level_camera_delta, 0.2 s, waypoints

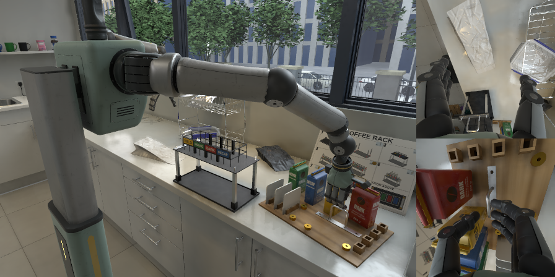R 474 543 819, 20 97 14, -79 24 -56, 20, tips 0 -20 145, 23 18 147, 0 18 147, -23 18 147. L -276 351 1548, 0 100 0, 83 0 55, 126, tips 0 76 145, 23 -74 147, 0 -74 147, -23 -74 147. Base. Camera 661, -1 34 94, 100 2 0

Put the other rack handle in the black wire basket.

R500523501500500500501t500500500i500500500m500500500r500500500 L500500500 B500500500
